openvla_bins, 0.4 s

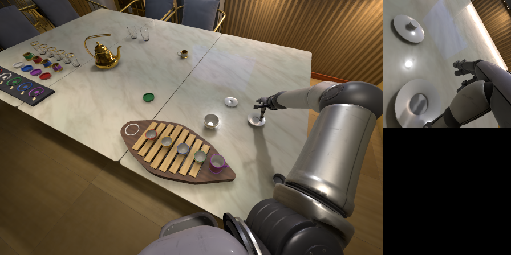R 354 -85 780, 0 57 82, 14 -81 57, 81, tips 13 -21 99, 20 107 95, 4 104 102, -11 67 92. Base. Head -15 55. Camera 674, 0 -57 -82

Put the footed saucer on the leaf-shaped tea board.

128 138 141 128 128 128 255 128 128 128 128 128 128 128 128 128 128 131 129 128 128 128 128 128
